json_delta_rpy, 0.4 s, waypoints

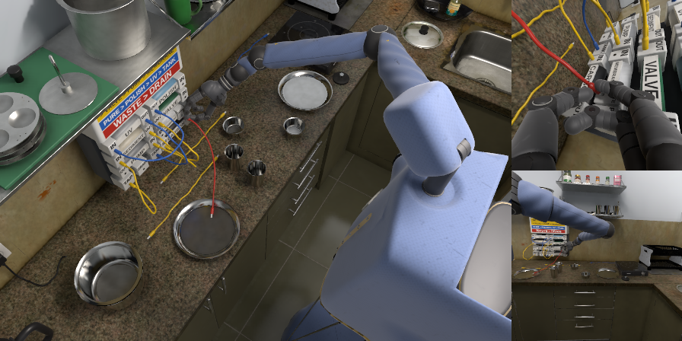R 936 -239 198, 44 75 -50, 49 27 83, 0, tips 0 -18 170, 15 5 173, -15 -26 118. Base. Camera 107 567 1502, 30 -47 -83, -84 -54 0

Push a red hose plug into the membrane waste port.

{"arm": {"position": {"x": 4.7, "y": -1.1, "z": -0.6}, "rotation": {"roll": 0.0, "pitch": -0.2, "yaw": -0.5}, "thumb": {"thumb_x": 0.0, "thumb_y": 14.4, "thumb_z": -8.5}, "index": {"index_x": 0.0, "index_y": -14.0, "index_z": -7.0}, "middle": {"middle_x": 0.0, "middle_y": 1.8, "middle_z": 2.8}}, "base": {"forward": 0.1, "left": 0.0, "turn_left": 0.0}}
